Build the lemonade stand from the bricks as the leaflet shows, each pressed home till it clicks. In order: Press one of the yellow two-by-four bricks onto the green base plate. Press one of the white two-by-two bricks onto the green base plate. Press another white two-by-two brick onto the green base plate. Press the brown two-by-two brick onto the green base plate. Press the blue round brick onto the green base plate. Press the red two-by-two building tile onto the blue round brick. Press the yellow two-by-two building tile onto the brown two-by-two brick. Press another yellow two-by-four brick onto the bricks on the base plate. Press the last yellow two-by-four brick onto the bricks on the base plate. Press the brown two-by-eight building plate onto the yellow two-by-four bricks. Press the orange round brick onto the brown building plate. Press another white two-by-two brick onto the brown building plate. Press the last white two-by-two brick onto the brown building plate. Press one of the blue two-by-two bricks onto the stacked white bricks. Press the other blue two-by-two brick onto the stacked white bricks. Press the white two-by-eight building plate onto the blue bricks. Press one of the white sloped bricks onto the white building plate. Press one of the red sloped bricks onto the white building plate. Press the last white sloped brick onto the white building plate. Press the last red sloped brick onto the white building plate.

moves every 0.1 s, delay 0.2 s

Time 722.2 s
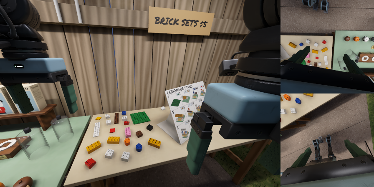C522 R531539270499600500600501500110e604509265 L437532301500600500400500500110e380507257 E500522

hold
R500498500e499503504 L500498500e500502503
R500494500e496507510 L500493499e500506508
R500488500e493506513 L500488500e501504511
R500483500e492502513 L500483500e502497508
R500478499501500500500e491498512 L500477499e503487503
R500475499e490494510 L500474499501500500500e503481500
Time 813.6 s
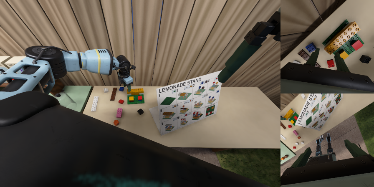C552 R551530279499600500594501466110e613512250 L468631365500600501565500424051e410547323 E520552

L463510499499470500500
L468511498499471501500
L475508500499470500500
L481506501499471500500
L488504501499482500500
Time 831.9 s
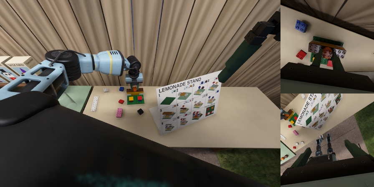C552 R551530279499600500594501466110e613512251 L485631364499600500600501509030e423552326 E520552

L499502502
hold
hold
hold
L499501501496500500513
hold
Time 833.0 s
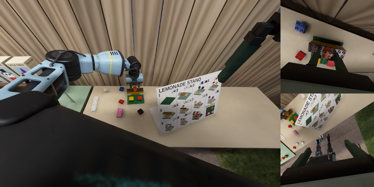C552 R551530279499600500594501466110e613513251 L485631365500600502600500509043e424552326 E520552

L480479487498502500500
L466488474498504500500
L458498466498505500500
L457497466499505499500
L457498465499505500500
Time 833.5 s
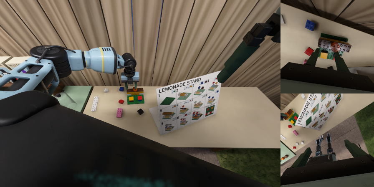C552 R551531279499600500594501466110e613513251 L477625359499600499600501506050e413547324 E520552

L457499465499505500500
L458499466499505500500
L458499466500506500500e458495471
L458499466500506500500e460494468
L458499466499505500500
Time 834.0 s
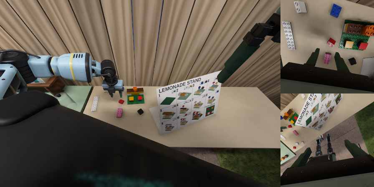C552 R551531279499600500594501466110e613513251 L454624340500600498600500496050e387545313 E520552

L458499466499504500500
L458499466500505500500
L458499466500505500500
L458499467499505500500
L458500467499505500500
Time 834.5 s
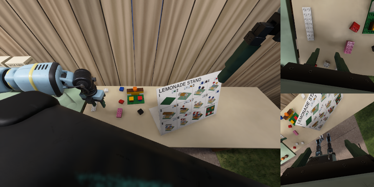C552 R551530279499600500594501466110e613513250 L433623323500600498599500487050e365543291 E520552

L459500468500505500500
L465499473500505501500e485497447
L472499478500504501500
L485500488500503500500
hold
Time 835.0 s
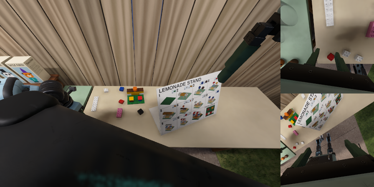C552 R551530279499600500594501466110e613513251 L408622304500600499597500476050e352541260 E520552

hold
hold
hold
B501497499
B504493498
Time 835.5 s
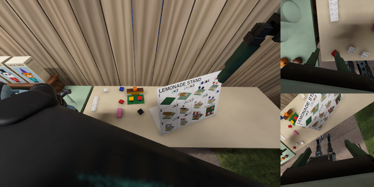C552 R551531279499600500594501466110e613513250 L405622301500600499596500474050e351541253 E520552

B507488496
B510483494
B513478493
B515474492
B517470490
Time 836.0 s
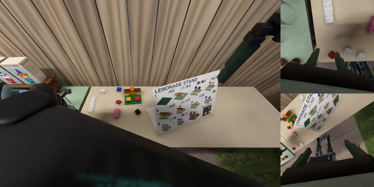C552 R551530279500600500594500466110e614513250 L405623301500600499597500474050e351541254 E520552

B519468489
B520466488
B520465488
B521463488
B521463488
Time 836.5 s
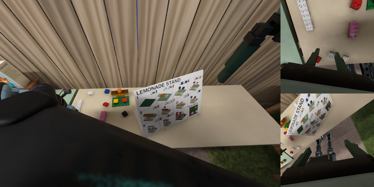C552 R551531279500600500594501466110e616513250 L405622301500600499597500474050e353541255 E520552

B521464488
B520465488
B519468489
B517470490
B515474491
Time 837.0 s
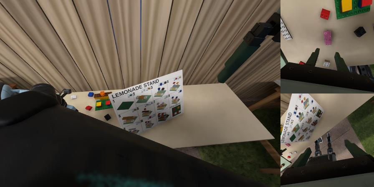C552 R551531279499600500594501466110e613513250 L404622301500600498597500474050e351541254 E520552

B513477492
B511481494
B508486495
B506491497
hold
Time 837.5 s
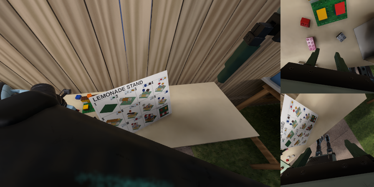C552 R551531279499600500594501466110e614513250 L404622301499600498597500474050e352541254 E520552

hold
hold
hold
hold
hold
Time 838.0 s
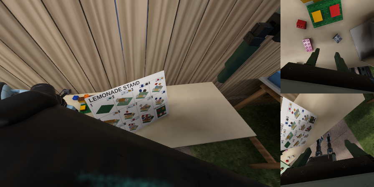C552 R551531279499600500594501466110e613513250 L405622301500600498597500474050e351541254 E520552

hold
hold
L492503494
L483506487
L475509479501501500500
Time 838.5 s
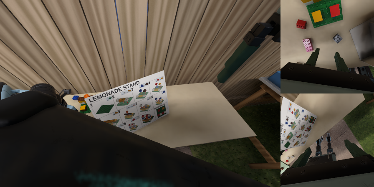C552 R551531279499600500594501466110e613513250 L405622301500600499597500474050e351541254 E520552

L471512473e500492457
L470513468e503490454
L472513465500501500500e506489456
L476513462500501500500
L479513460501501500500
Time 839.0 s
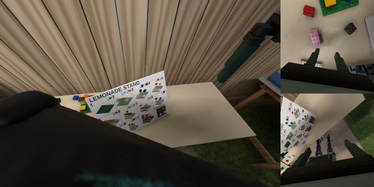C552 R551531279499600500594501466110e613513250 L391628289500600499596500473050e351537235 E520552

L484512461
L489510465e508480483
L493508472e504478497
L495506480500501500500e502482503
L497504489e501491503
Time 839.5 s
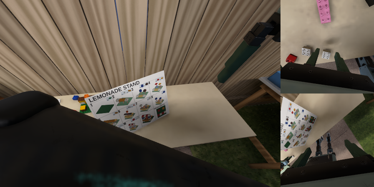C552 R551530279499600500594501466110e613513251 L381634268500600500596500471050e356528217 E520552

hold
hold
hold
L501509501
L501518501
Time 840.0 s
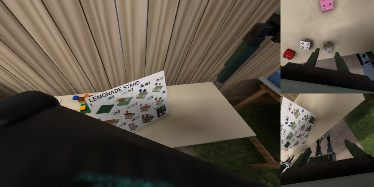C552 R551531279499600500594501466110e613513251 L380636262500600500595500470050e356523218 E520552

L500518501
L500513501
L500507500
hold
hold
